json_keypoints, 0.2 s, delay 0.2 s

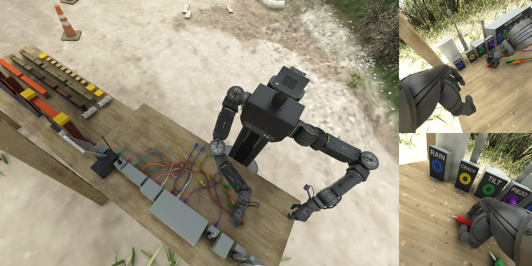R 541 188 2, 2 35 -94, 100 -6 0, 3, tips 15 28 89, 16 49 91, 5 38 53, -8 35 48, -18 35 43. L 388 351 173, -2 -26 -96, -100 9 0, 15, tips 14 -20 90, 14 -59 91, 5 -36 62, -8 -34 55, -18 -33 50. Base. Camera 845 -17 1182, -48 -23 -85, -56 82 9
{"right": {"points": [538.5, 146.3, 114.2, 529.4, 188.6, 1.7, 551.9, 187.3, 1.6], "thumb": [14.7, 28.2, 89.1], "index": [15.6, 49.2, 90.9], "middle": [5.2, 37.6, 52.8], "ring": [-8.3, 34.6, 48.0], "little": [-18.2, 34.6, 43.4]}, "left": {"points": [391.0, 382.0, 288.6, 370.7, 352.2, 172.8, 405.9, 349.1, 172.8], "thumb": [14.2, -19.7, 90.5], "index": [14.2, -59.1, 91.3], "middle": [5.3, -36.3, 62.1], "ring": [-8.0, -33.8, 55.2], "little": [-18.1, -33.3, 49.9]}, "base": [0.0, 0.0, 0.000]}

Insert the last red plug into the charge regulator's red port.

{"right": {"points": [538.0, 146.0, 156.3, 530.2, 188.2, 43.7, 550.1, 187.0, 43.7], "thumb": [17.5, 49.0, 76.1], "index": [19.8, 28.6, 76.2], "middle": [5.2, 37.6, 52.7], "ring": [-8.3, 34.5, 48.0], "little": [-18.1, 35.3, 42.7]}, "left": {"points": [391.1, 382.1, 288.6, 370.5, 352.3, 172.8, 405.9, 349.2, 172.8], "thumb": [14.3, -19.3, 90.5], "middle": [5.3, -36.2, 62.4], "ring": [-8.0, -33.8, 54.5], "little": [-18.0, -33.3, 50.0]}}
